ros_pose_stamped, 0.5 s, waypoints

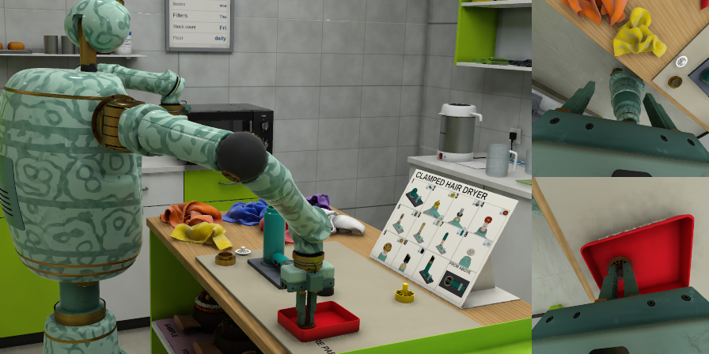R 357 -468 39, -1 0 -100, 99 -17 -1, 11. L 375 271 286, 0 0 -100, 26 -96 0, 86. Base. Camera -486 -1582 647, 54 82 -21, 84 -54 3
right_pose: {position: {x: 0.3567, y: -0.4680, z: 0.0390}, orientation: {x: -0.764, y: -0.645, z: 0.004, w: 0.001}}
right_gripper: {position: 0.0113}
left_pose: {position: {x: 0.3749, y: 0.2707, z: 0.2860}, orientation: {x: 0.991, y: 0.133, z: -0.002, w: 0.000}}
left_gripper: {position: 0.0856}
base: {forward: 0.0000, left: 0.0000, turn_left: 0.000}

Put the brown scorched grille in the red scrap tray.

right_pose: {position: {x: 0.3573, y: -0.4682, z: 0.0387}, orientation: {x: -0.764, y: -0.646, z: 0.003, w: -0.002}}
right_gripper: {position: 0.0253}
left_pose: {position: {x: 0.3755, y: 0.2703, z: 0.2857}, orientation: {x: 0.991, y: 0.133, z: -0.002, w: 0.000}}
base: {forward: -0.0001, left: -0.0001, turn_left: 0.000}
